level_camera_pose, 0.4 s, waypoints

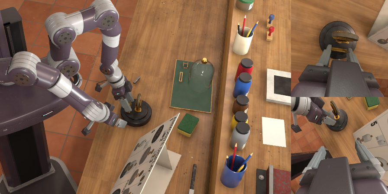R -41 1432 1097, 32 82 47, 83 0 -56, 94. L 22 1536 1256, 40 90 -15, -14 -10 -99, 50. Base. Camera 1604, 5 76 65, 100 -6 0
R490858524532582547583500444094 L505884564540590485486490401050 B500500500

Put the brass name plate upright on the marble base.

L505884564540590486486491401040
